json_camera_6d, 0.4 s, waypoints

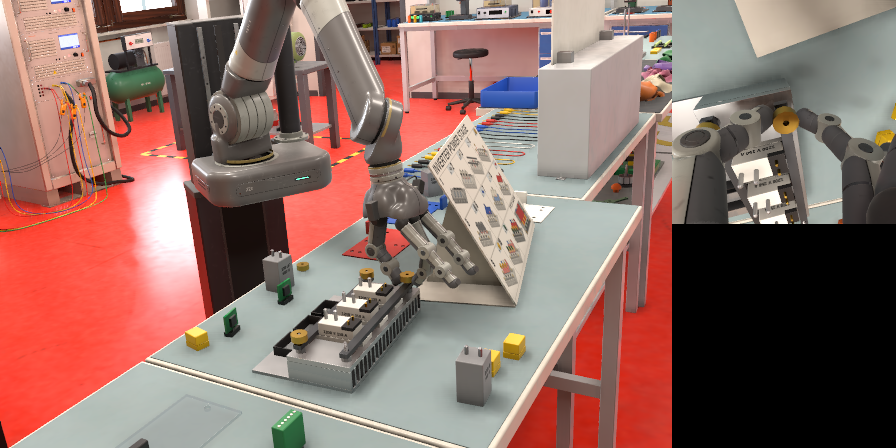R 126 90 1293, 21 95 23, 75 0 -66, 21, tips 0 -22 175, 30 116 164, 0 22 177, -30 116 164. Base. Camera 606, -8 -94 -34
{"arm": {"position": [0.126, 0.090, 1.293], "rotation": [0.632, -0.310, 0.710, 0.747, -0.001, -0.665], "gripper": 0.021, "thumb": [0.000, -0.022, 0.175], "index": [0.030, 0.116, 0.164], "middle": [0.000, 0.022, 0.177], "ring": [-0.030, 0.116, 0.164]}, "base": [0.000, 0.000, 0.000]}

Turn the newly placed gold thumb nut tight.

{"arm": {"position": [0.126, 0.089, 1.294], "rotation": [0.846, -0.238, 0.476, 0.507, 0.089, -0.857], "gripper": 0.020, "thumb": [0.000, -0.024, 0.175], "index": [0.030, 0.117, 0.163], "middle": [0.000, 0.023, 0.177], "ring": [-0.030, 0.118, 0.163]}, "base": [0.000, 0.000, -0.001]}
